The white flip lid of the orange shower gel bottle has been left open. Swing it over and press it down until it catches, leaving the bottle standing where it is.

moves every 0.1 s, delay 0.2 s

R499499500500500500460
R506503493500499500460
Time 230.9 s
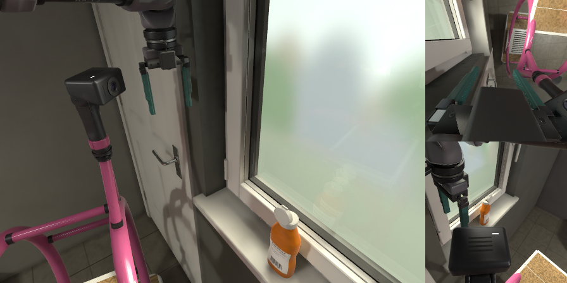C532 R472563393500600500408500460080e412500316

R516509483500498499460
R526514472500497499460
R532517465501496499460
R535520461501496499460
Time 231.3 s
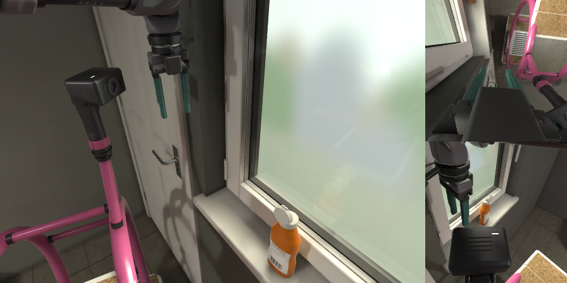C532 R476565388501600500409501458040e412500315

R536522460501496499500
R536522460500496499500
R536523460500496499500
R535524461500496499500
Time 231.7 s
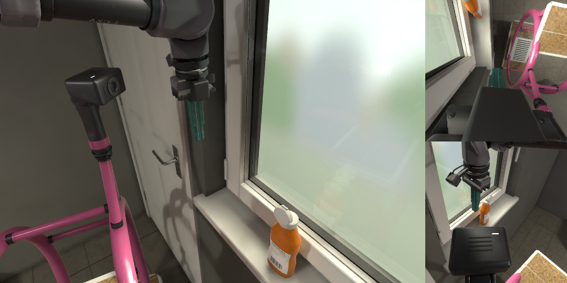C532 R491574372502600501412502453000e415499310

R535525462501496498500
R534526463501496498500
R534526463500496499500e517505500
R532528465500496499500
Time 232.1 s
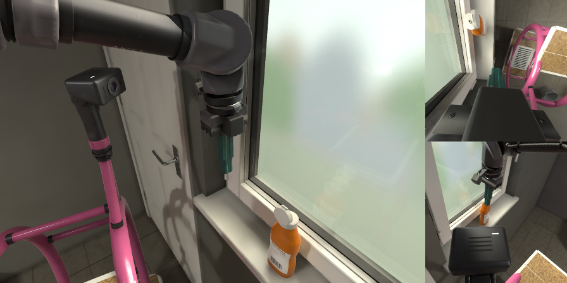C532 R505585355503600503415504448000e420500307

R530528469500496498500
R524523475500496498500
R517516483500497499500
R509509491
